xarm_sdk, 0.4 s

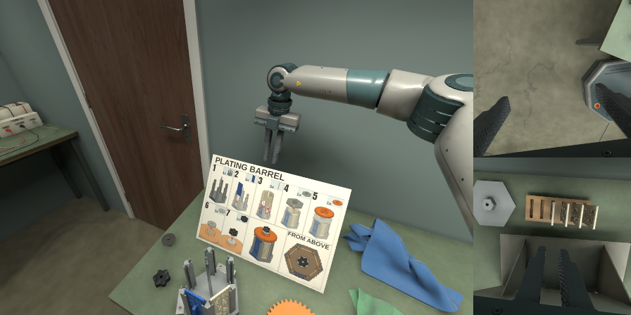R 706 -165 251, 1 4 -100, -56 -83 -4, 20. L 402 521 372, 0 0 -100, 0 -100 0, 128. Base. Camera 144 -5 624, 84 -7 -54, -8 -100 0
right.set_servo_cartesian([705.9, -165.1, 251.5, -177.7, 0.7, -34.0])
right.set_gripper_position(131)
left.set_servo_cartesian([401.6, 521.4, 372.2, 179.9, 0.1, 0.0])
left.set_gripper_position(850)
base.move(0.0, 0.0, 0.0)

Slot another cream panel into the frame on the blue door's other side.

right.set_servo_cartesian([751.6, -186.6, 186.9, -177.1, -0.3, -30.9])
left.set_servo_cartesian([401.4, 521.0, 372.3, 180.0, 0.1, 0.0])
base.move(-0.1, 0.1, 0.0)
